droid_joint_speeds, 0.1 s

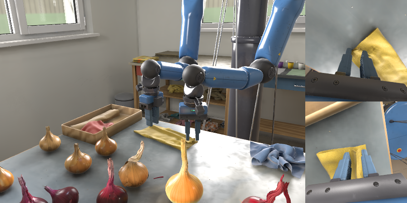R joints -3 3 102 0 -104 -81, 450 -197 28, 0 0 -100, -99 10 0, 27. L joints -26 16 85 0 -101 -122, 488 13 31, 0 -1 -100, 53 -85 1, 23. Torso joints 655. Base. Camera 1262 435 452, -75 -58 -31, -60 80 -3

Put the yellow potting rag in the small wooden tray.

[-0.04, 0.06, 0.11, 0.00, -0.17, 0.36, 0.70, 0.03, 0.01, 0.22, 0.00, -0.23, 0.20, 0.74, 0.000, 0.000, 0.000, 0.00]
